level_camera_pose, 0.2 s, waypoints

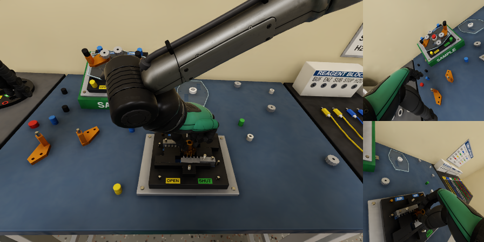R 32 303 252, 8 100 2, 73 -7 68, 7, tips 15 36 124, 24 59 125, 6 58 126, -10 42 56, -22 41 51. L -306 225 249, 0 100 0, 10 0 -100, 96, tips 15 12 123, 21 -106 124, 4 -106 125, -13 -107 122, -28 -104 102. Base. Head -16 32. Camera 380, 4 69 73, 100 -5 0
R508576313508600502573493568007t500500500i500500500m500500500r500500500l500500500 L423556312500600500510500400096t500500500i500500500m500500500r500500500l500500500 B500500500 E500500

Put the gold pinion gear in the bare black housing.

R508576313509600500582493556000t500512496i499494498m500493497l501499501 E499500
